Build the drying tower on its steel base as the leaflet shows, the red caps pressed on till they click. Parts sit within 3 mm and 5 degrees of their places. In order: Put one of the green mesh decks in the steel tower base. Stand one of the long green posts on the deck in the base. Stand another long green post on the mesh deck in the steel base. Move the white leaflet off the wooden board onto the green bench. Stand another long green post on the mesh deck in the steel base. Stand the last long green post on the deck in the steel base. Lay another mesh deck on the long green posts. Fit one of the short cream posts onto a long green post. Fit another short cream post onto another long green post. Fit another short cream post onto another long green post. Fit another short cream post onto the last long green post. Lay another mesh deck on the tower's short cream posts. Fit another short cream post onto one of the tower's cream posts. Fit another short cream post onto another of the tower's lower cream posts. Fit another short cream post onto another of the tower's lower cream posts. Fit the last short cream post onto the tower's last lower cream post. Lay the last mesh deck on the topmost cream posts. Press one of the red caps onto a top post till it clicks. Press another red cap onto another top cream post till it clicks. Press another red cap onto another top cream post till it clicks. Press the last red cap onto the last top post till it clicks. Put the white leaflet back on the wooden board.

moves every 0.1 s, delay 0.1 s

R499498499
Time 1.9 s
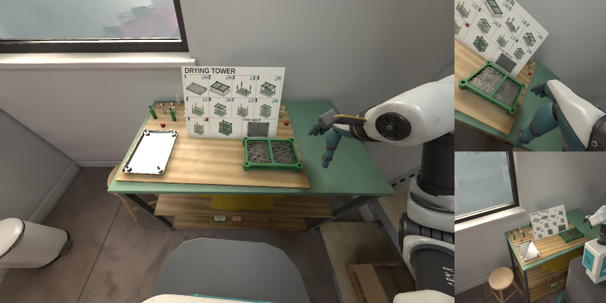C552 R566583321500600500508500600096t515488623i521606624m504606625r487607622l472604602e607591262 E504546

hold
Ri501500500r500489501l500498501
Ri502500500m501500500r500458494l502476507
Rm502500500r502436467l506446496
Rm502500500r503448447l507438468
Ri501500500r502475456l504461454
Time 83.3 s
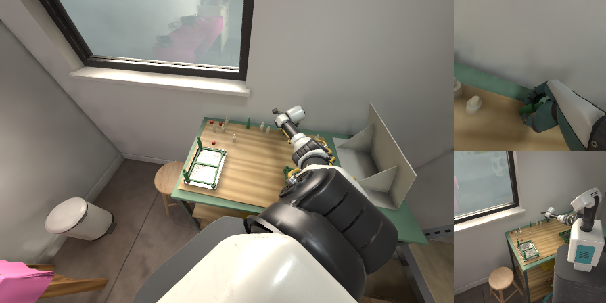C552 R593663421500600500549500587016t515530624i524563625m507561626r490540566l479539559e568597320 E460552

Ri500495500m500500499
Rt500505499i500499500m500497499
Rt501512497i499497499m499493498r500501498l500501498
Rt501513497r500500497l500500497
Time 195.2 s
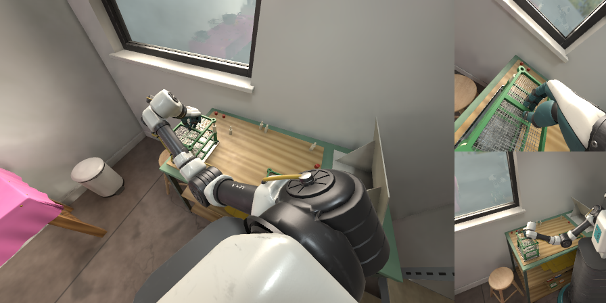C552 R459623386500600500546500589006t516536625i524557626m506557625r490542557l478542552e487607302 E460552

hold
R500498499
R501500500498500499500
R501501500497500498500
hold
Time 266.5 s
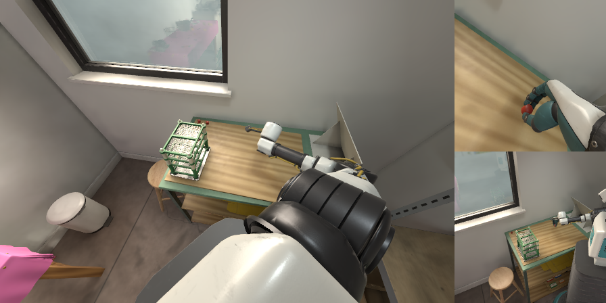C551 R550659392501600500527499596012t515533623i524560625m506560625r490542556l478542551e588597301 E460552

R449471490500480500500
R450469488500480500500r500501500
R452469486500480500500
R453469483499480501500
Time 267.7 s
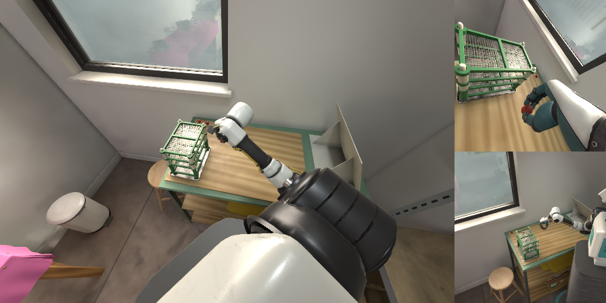C551 R493627371500600500445500584012t516533624i524560625m506560625r490543556l478542550e558618303 E460552

R453486472500480500500
R453488472500480500500
R455492473500480500500
R458495474499480500500
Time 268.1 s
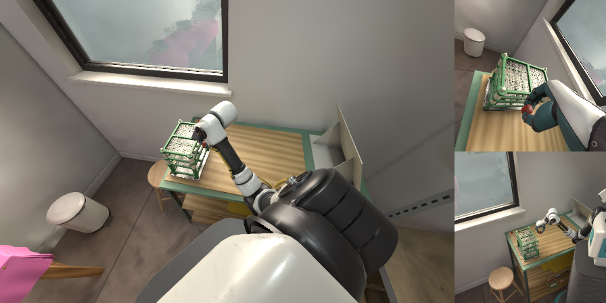C551 R474622360500600501424500565012t516533624i524560625m506560625r490543556l478542550e529626297 E460552

R464498478499484500500
R472501483500490500500
R482503488500495500500
hold
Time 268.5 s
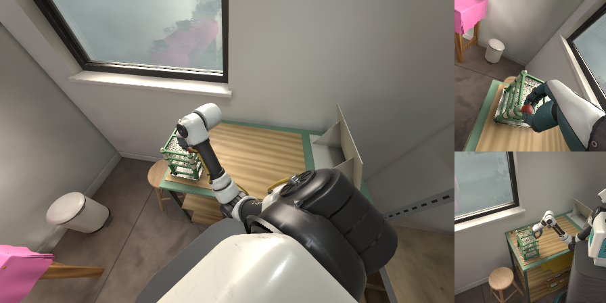C551 R461622352500600500413500549012t516533624i524560625m506560625r490543556l478542550e510625290 E460552

R498499498
hold
hold
hold
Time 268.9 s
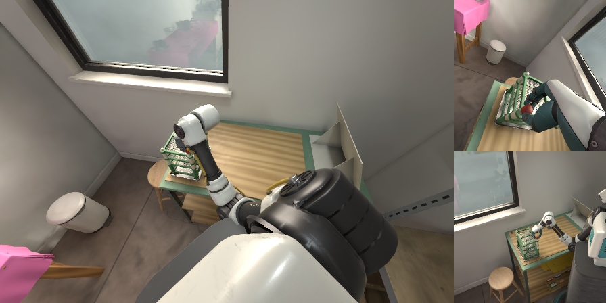C551 R460622352500600500412500548012t516533624i524560625m506560625r490543556l478542550e507625288 E460552

hold
R500499498
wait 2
R500499499
hold
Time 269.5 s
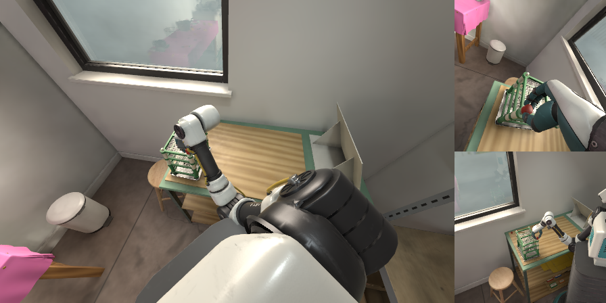C551 R460622352500600500413500548012t516533624i524560625m506560625r490543556l478542550e507625288 E460552

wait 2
R500499499500500501500
R500500499500500503500
R501500499500500503500
R501500498499500503500
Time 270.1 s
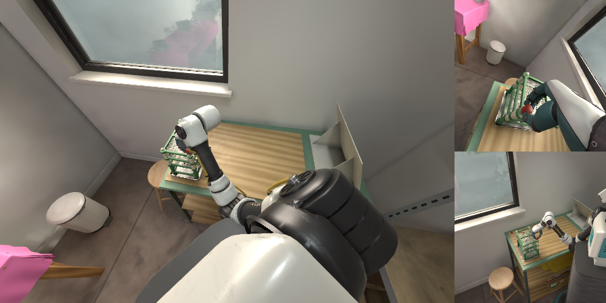C551 R460623352499600500413499548012t516533624i524560625m506560625r490543556l478542550e509625288 E460552

R501502498
R500504499500500501500
R499504499
R499504499
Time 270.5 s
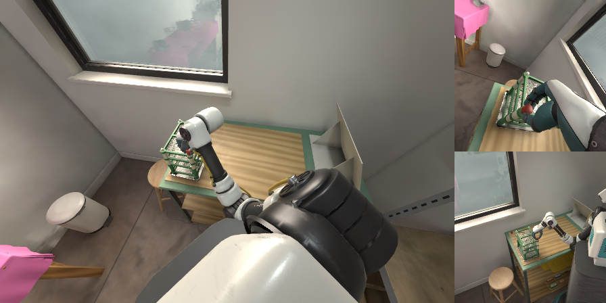C551 R460624352496600499413497548012t516533624i524560625m506560625r490543556l478542550e512626288 E460552

R499504498
R500505498
R500505499
R500504499
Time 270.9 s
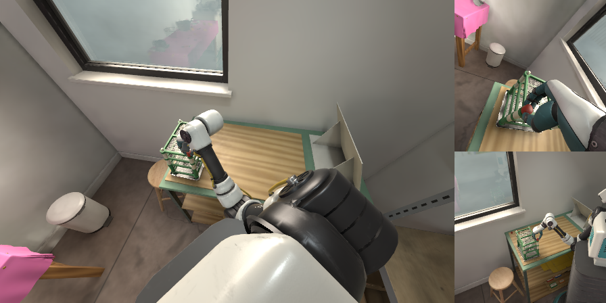C551 R460626351496600499413497548012t516533624i524560625m506560625r490543556l478542550e513627287 E460552

R500505499t503526489i497486494m499486493
R500507498t503529487i497485493m499485492
R500509499i497485494
R500511499m499485493
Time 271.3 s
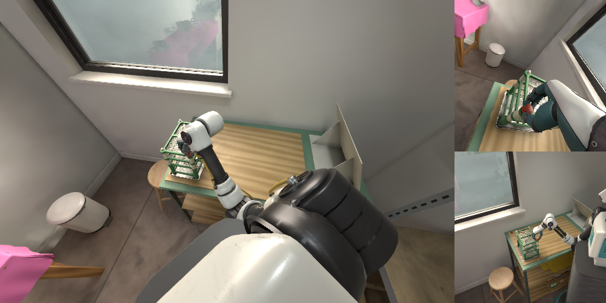C551 R460627352495600500413496548012t516533623i524560625m506560624r490543556l478542550e514627287 E460552

R500512499t503528488
R500514499t503529487
hold
R499499500499500499500
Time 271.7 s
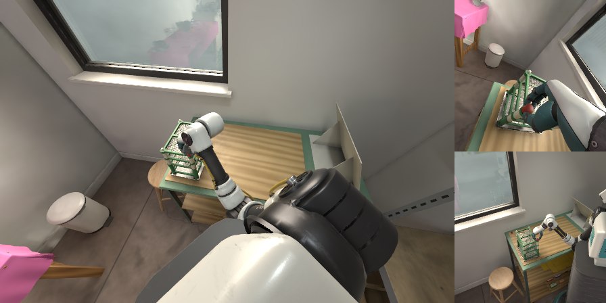C551 R460628352494600501413495548011t516534623i523560625m505559624r490543556l478542550e514628287 E460552

hold
hold
hold
hold
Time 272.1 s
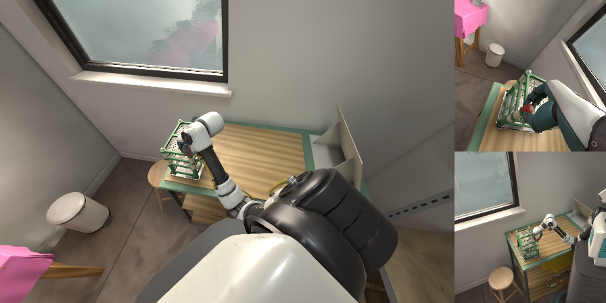C551 R460627352495600500413495548011t516534623i524560625m505559624r490543556l478542550e514627286 E460552

hold
R500500498499500499500t502519493i498489497m501491496
R500499498t500505499i500497499m500498499
Rt500498500i500501500m500501500
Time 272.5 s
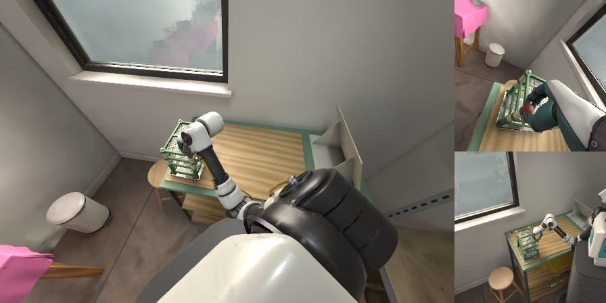C551 R460627352495600500413496548011t516534623i524561625m505559624r490543556l478542550e514627287 E460552

R499497499t500499500
R500490499t500498500i499502500m500502500
R502482500t500497500i500504500m500504500
R511478505t500491500i500510500m500511500r500500503l500499501
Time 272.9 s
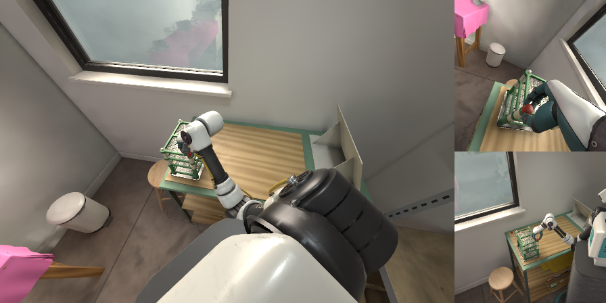C551 R460627351496600499413497548016t516531624i524562625m505561625r490543556l478542550e513627287 E460552

R522481510500501500500m501512500r500499504l501498505
R532486514500502501500t499494501i500505500m501507501r500496505l501497505
R537490516501502502500r500498505l501498506
R537493515501502502500m501499500r500500504l500500503
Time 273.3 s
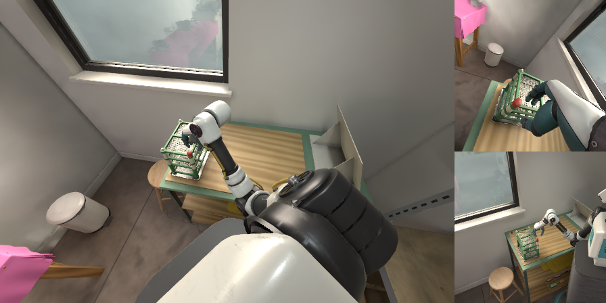C551 R468619356495600499413496550035t516523624i524572625m505573625r490541560l478540554e526625298 E460552

R534496514500502502500r500501503l500500503
R532498512500502502500r500500502
R528500511500502502500r500500502
R523500509500502502500r500500502l501500501
